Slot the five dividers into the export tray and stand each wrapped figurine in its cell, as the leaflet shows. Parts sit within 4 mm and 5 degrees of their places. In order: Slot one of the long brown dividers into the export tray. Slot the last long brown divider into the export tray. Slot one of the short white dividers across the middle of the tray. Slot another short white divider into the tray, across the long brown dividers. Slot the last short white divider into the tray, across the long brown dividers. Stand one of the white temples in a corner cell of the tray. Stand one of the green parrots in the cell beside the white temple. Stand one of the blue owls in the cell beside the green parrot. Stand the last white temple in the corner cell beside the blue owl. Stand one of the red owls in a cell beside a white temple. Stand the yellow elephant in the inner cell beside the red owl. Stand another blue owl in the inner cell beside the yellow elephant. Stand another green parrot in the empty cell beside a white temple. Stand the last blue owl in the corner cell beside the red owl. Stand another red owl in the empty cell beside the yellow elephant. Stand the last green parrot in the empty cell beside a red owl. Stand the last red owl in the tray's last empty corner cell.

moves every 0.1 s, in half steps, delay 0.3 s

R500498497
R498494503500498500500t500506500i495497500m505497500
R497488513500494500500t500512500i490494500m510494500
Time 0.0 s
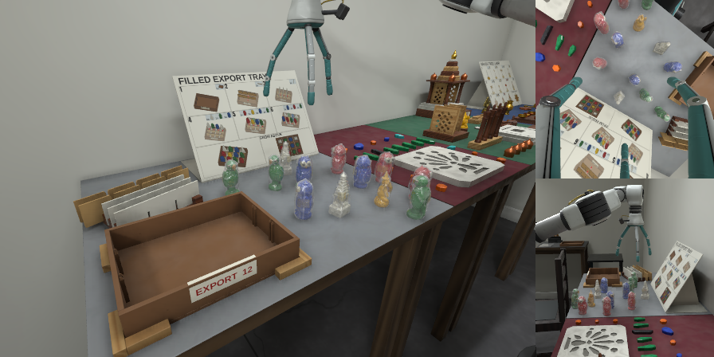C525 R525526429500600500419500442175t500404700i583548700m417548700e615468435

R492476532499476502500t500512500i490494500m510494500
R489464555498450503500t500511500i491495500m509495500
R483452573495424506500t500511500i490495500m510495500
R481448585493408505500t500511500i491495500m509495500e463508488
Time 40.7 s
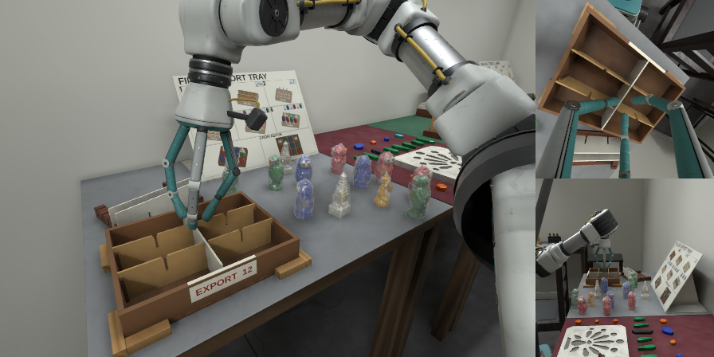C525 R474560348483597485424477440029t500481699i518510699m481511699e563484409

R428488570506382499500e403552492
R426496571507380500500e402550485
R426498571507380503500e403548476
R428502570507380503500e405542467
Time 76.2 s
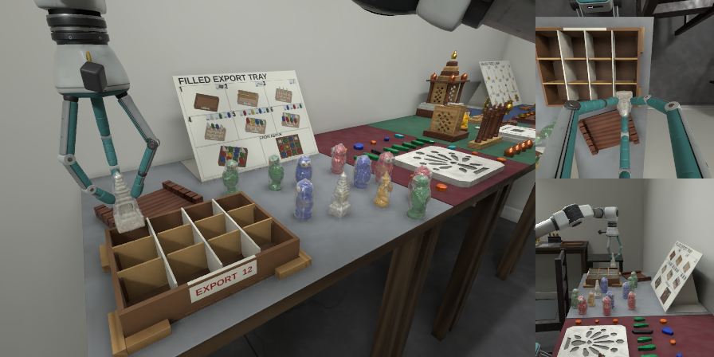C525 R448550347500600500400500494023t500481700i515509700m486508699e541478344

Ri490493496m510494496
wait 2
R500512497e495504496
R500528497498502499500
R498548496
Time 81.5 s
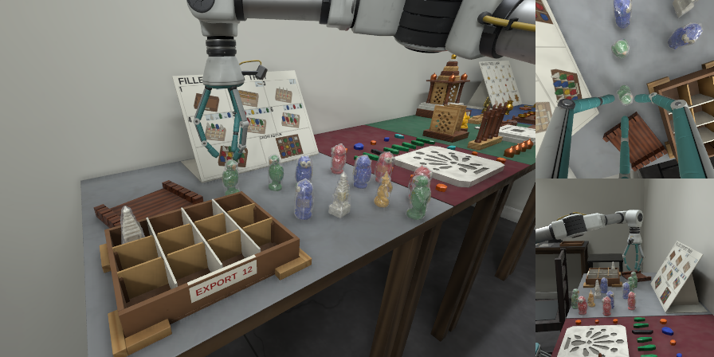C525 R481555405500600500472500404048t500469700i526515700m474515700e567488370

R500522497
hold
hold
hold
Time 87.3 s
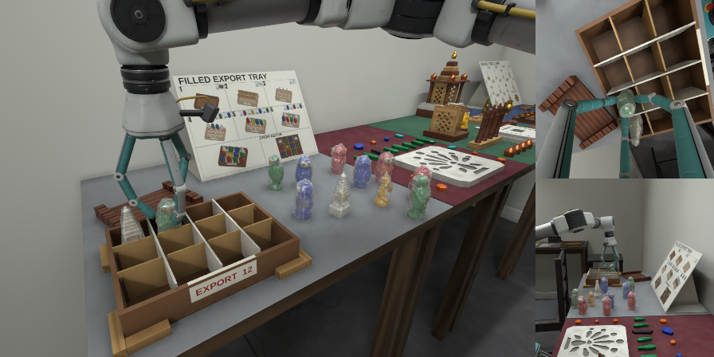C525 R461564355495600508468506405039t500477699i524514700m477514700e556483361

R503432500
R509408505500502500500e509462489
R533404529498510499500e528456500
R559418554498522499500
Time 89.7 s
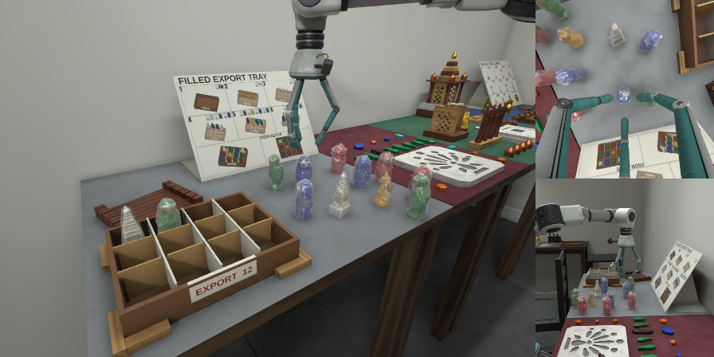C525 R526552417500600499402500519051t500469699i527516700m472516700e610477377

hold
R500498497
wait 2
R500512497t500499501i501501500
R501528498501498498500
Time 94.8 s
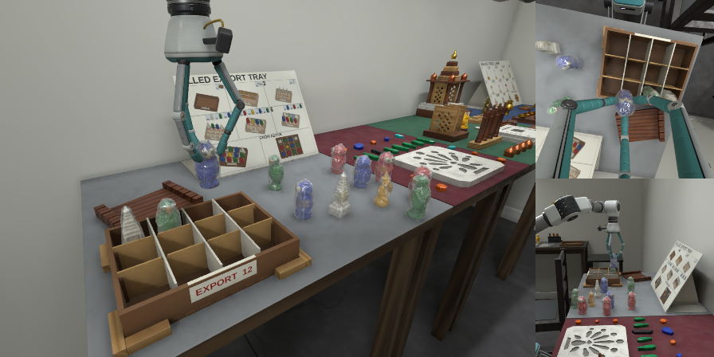C525 R475544365500600501403501477032t500478698i519512700m481511699e567471362

Re494504501
hold
Rt500509498i485490494
R500496497
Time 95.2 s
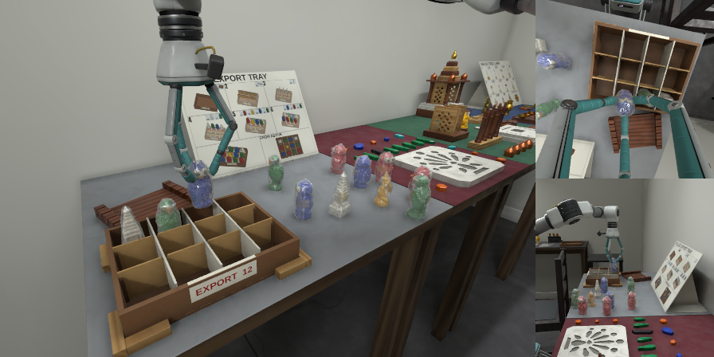C525 R474549363500600500403500476032t500478698i519512700m481511699e566473363

hold
hold
R500510497500498500500
R500526497
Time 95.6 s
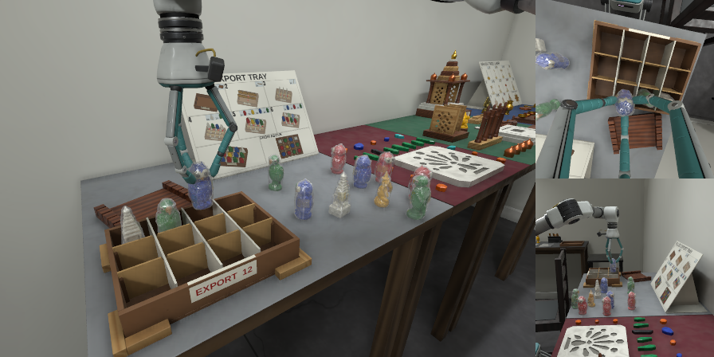C525 R474550364500600500403500476032t500477699i519511699m480511699e566472363

R500548497500496500500
R500562497500496503500e500528516
R501562498e501526514
R501552498
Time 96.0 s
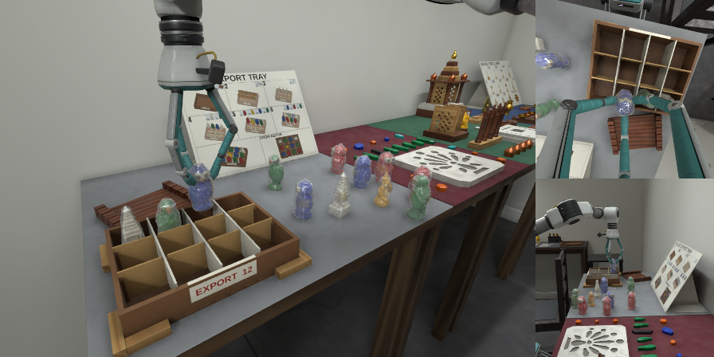C525 R474551363500600500403500475032t500477699i519511699m480511699e566473363

R500536497
R501524496
R501514496
R500506497
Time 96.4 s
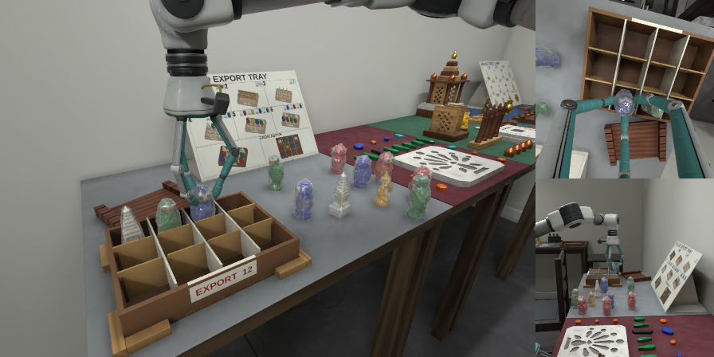C525 R474562364499600500404499474032t500477699i519511699m480511699e566478366

R500500497
hold
hold
Rt500505499i493495498m507496498
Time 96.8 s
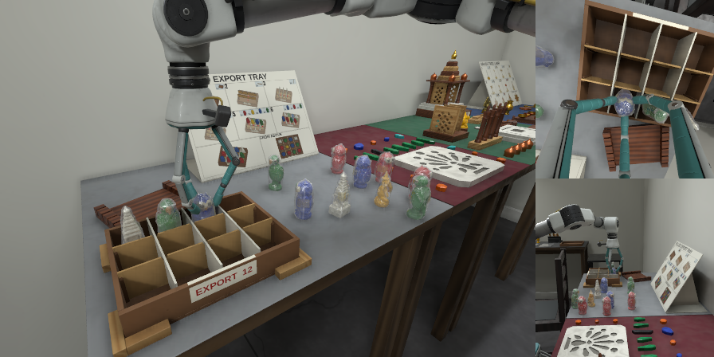C525 R474565364498600500404498474032t500477699i519511699m480511699e566478366

R500498497t500499500i500500501m500500501
Ri501500500m499500500
R500496497t500498500i501501500m499501500
Rt500498500i501501499m498501499
R500492497t500497500i502501500m498501500
R500478497t500495500i506503500m494503500
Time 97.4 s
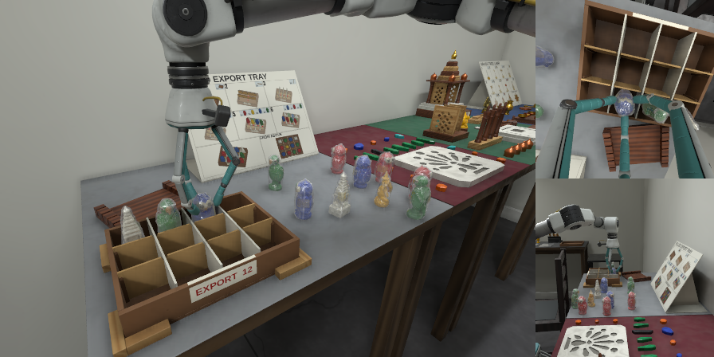C525 R474565364499600500404499474036t500475699i521512700m479512700e566478366

R501460498t500495500m495503500
R508426499e509472492
R522398502500506500500e522454489
R552388512500530500500e552442496
R586400521501558498500e583438503
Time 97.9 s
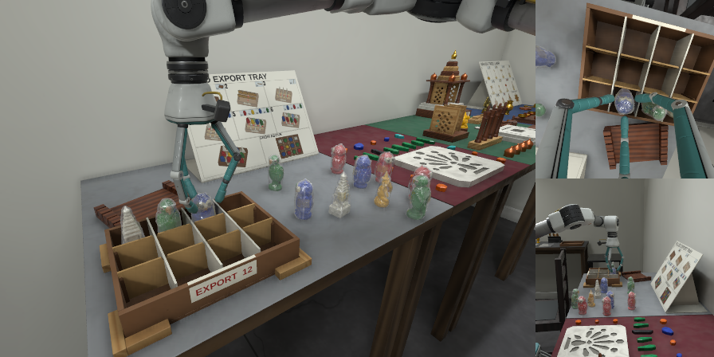C525 R474562364499600500404499474048t500470699i526515700m474515699e567477366

R612428530501588498500e603442510
R623450533498608499500e610446507
R626468533498620499500e614452503
R628482533498626499500e615458499
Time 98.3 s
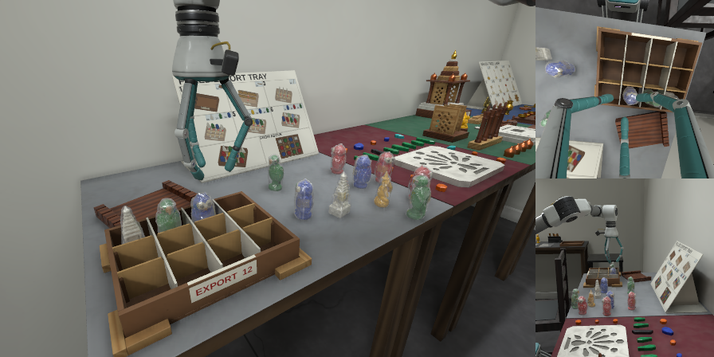C525 R481546366498600500401498487050t500469699i527516700m473515699e575468365

R628490533498626499500e613464494
R630494534498626499500e614468490
R628498533498626499500e616488497
R627504534498626499500e619512507
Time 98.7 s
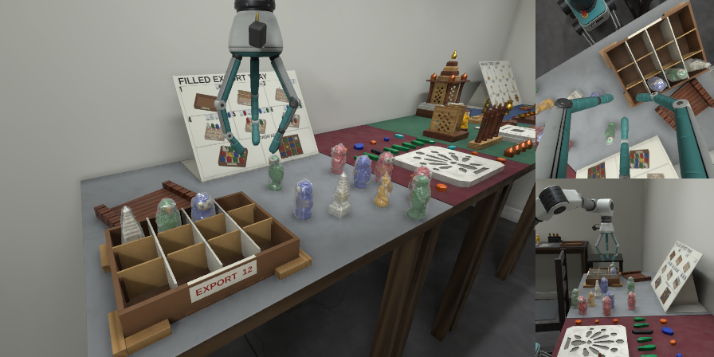C525 R505539373499600501419499558050t500469699i527516700m473515699e599457365

R625518533498620499500e620542521
R618534532498610499500e616566528
R596550525500582497500e592566526
R565560515501554498500
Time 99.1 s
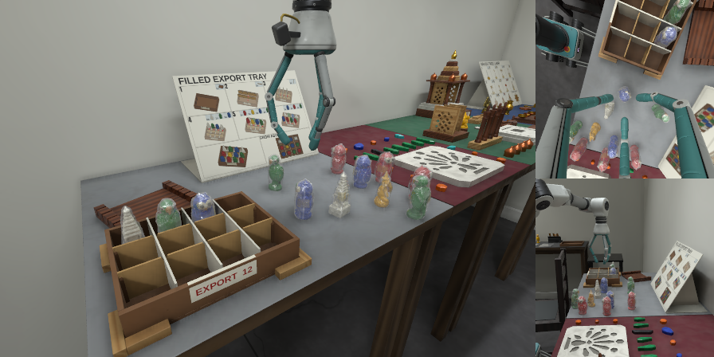C525 R523539378499600500469499595050t500469699i527516700m473515699e615456365

R535554508501528498500
R513540500
R503522497
R500512497
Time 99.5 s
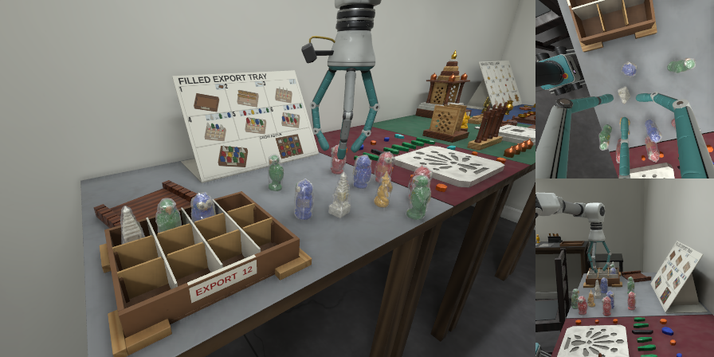C525 R541547383499600500521500598050t500469699i527516700m473515699e631465368

hold
hold
hold
hold
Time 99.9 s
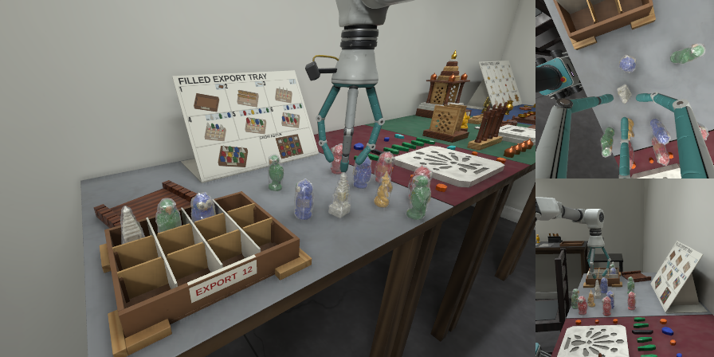C525 R543552384500600500526500597050t500469699i527516700m473515699e633468370

hold
hold
R500496497
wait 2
R500514497t500504500i497498500m503498500
R500532497t500503500i494497499m505497499
R500556497t500500501i498499500m501500500
R498568499t500501500i498499499m502499500
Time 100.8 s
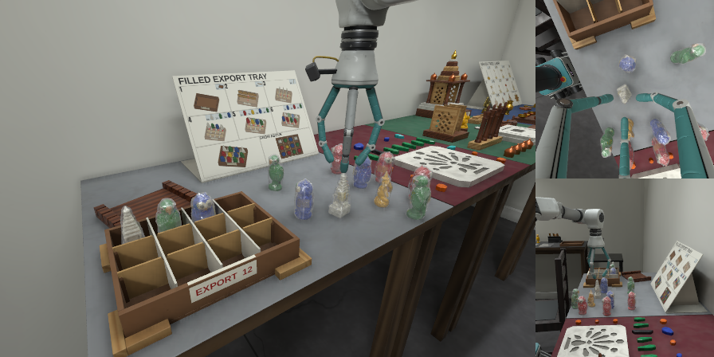C525 R543552384500600500526500597050t500469699i527516700m473515699e633468370

R500564497t500506499i493496499m507496499e494524513
R500548497500500500500t500502500i498499500m501499500
R500526497i503501501m498501501
hold
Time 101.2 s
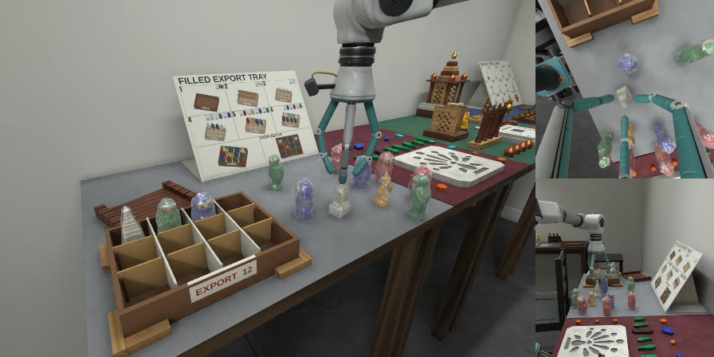C525 R543560384500600500526500597044t500471700i523514699m476514699e632471371

hold
hold
hold
Rt500505500i495498500m505497500
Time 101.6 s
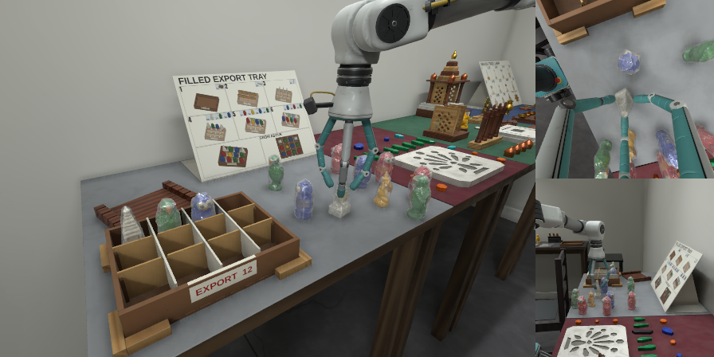C525 R543567384500600500526500597041t500473699i524513700m477513700e631473373

hold
Rt500505500i495498500m505497500
Rt500505500i496497500m505497500
Rt500505500i496497500m505497500
Rt500505500i496497500m501500500
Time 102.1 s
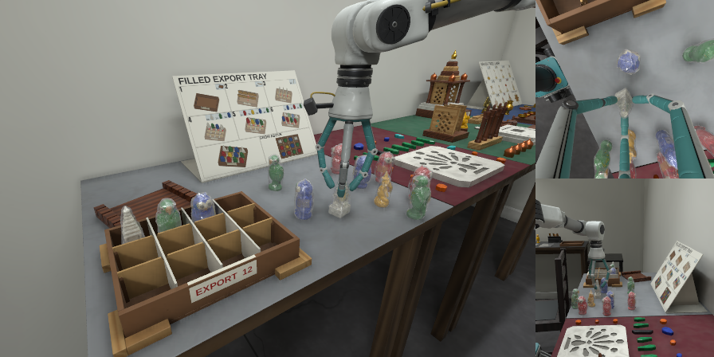C525 R543567384500600500526500597031t500478699i519511700m481511700e631473373

Rt500499500i495498500
Ri495498500
Rt500505499i497498499m506496498
Rt500510497i492495496m511493496
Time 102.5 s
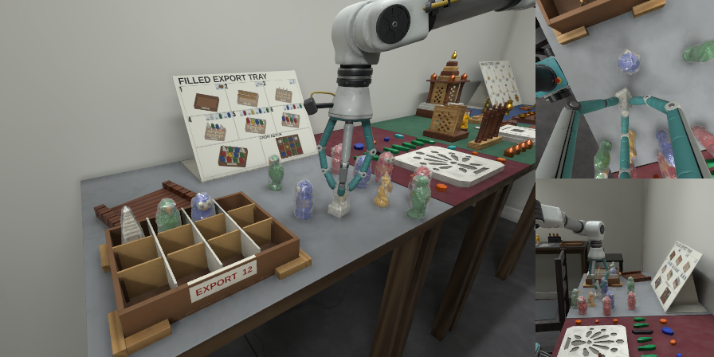C525 R543567384500600500526500597025t500481700i515509700m483511700e631473373

Rt500511497i491495496m512493496
Rt500509497i490494496
R500488497m511492496
R500472497500498500500t500508498
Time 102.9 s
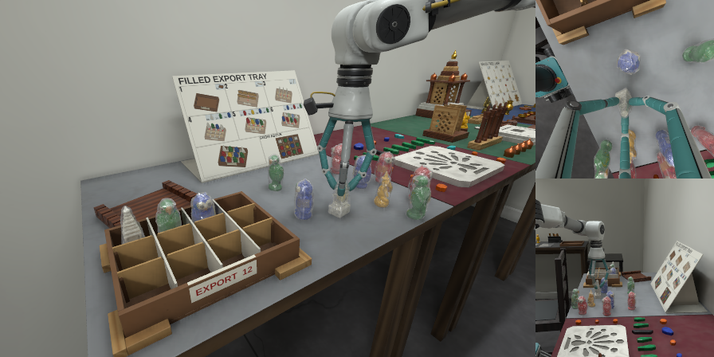C525 R543567384500600500526500597022t500482699i513508699m484510700e631473373

R497446497500482500500
R491414495500456500500
R482398493500426500500e493476489
R472396490500400500500e482478493
